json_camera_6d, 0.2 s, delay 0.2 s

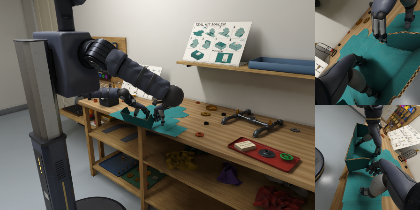R 12 104 1394, 0 94 35, -54 -29 79, 53, tips 15 13 124, 21 82 126, 4 81 126, -12 81 122, -27 83 109. L -108 97 1502, 3 94 34, -85 20 -48, 96, tips 14 10 124, 21 -100 125, 3 -102 124, -12 -102 122, -28 -101 104. Base. Camera 1381, -1 -94 -33
{"right": {"position": [0.012, 0.104, 1.394], "rotation": [-0.842, 0.187, -0.507, -0.540, -0.291, 0.790], "gripper": 0.053, "thumb": [0.015, 0.013, 0.124], "index": [0.021, 0.082, 0.126], "middle": [0.004, 0.081, 0.126], "ring": [-0.012, 0.081, 0.122], "little": [-0.027, 0.083, 0.109]}, "left": {"position": [-0.108, 0.097, 1.502], "rotation": [0.524, 0.279, -0.805, -0.851, 0.201, -0.485], "gripper": 0.096, "thumb": [0.014, 0.010, 0.124], "index": [0.021, -0.100, 0.125], "middle": [0.003, -0.102, 0.124], "ring": [-0.012, -0.102, 0.122], "little": [-0.028, -0.101, 0.104]}, "base": [0.000, 0.000, 0.000]}

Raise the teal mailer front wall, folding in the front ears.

{"right": {"position": [0.066, 0.092, 1.397], "rotation": [-0.850, 0.178, -0.495, -0.525, -0.339, 0.781], "gripper": 0.053, "thumb": [0.015, 0.013, 0.124], "index": [0.021, 0.081, 0.126], "middle": [0.004, 0.080, 0.126], "ring": [-0.012, 0.081, 0.122], "little": [-0.027, 0.083, 0.109]}, "left": {"position": [-0.112, 0.112, 1.506], "rotation": [0.526, 0.278, -0.804, -0.851, 0.180, -0.494], "gripper": 0.092, "thumb": [0.015, 0.007, 0.124], "index": [0.021, -0.100, 0.125], "middle": [0.004, -0.101, 0.125], "ring": [-0.013, -0.102, 0.122], "little": [-0.028, -0.101, 0.104]}, "base": [0.000, 0.000, 0.000]}
